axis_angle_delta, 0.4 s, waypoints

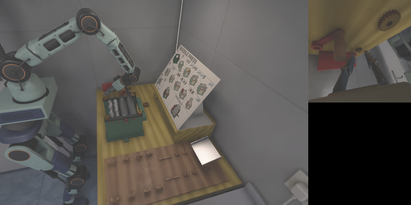R 384 198 49, -57 48 -67, -63 -77 -1, 38. Base. Camera 403 -780 700, 24 75 -62, 96 -28 4

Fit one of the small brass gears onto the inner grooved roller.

position: -2.0 1.6 -2.2; rotation: -0.67 -0.19 -0.72 0.2
base: 0.0 0.0 0.0
